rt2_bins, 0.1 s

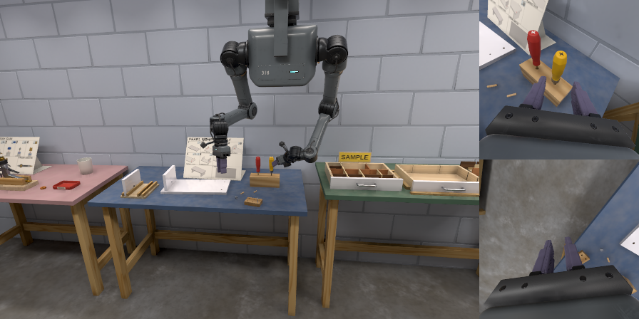R 250 -270 263, 17 3 -99, -70 -70 -14, 24. L -139 -27 173, -67 -52 -53, -61 79 1, 50. Base. Camera 1477 96 748, -92 -21 -32, -21 98 -4

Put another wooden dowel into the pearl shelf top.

0 110 130 116 129 136 132 190 128 128 128 128 128 128 119 128 128 128
